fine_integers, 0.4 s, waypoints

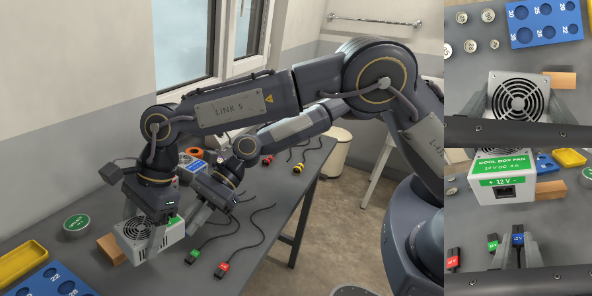R 562 387 45, 19 80 -57, 97 -23 0, 17. L 580 507 100, 7 31 -95, 97 -23 0, 75. Camera 265 759 508, 45 -75 -48, -84 -54 6
56214,38737,4527,-18556,-14752,-9659,1699,58026,50694,9977,-22856,-18126,-3687,7477

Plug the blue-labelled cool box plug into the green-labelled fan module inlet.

55225,38258,10480,-18566,-14766,-9606,1,58011,50678,10050,-22864,-18132,-3679,5777
